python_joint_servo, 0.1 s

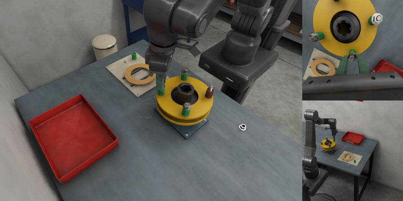R joints -8 32 85 0 62 -117, 549 0 167, 0 0 -100, 82 57 0, 25. Torso joints 493. Base. Camera 843 299 581, -41 -49 -77, -76 65 -1
arm.servo_j([-0.134, 0.565, 1.489, 0.000, 1.087, -2.042])
arm.gripper.move(0.025)
torso.move(0.493)
base.move(0.000, 0.000, 0.000)

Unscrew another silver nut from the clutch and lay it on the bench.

arm.servo_j([-0.135, 0.564, 1.489, 0.000, 1.089, -1.535])
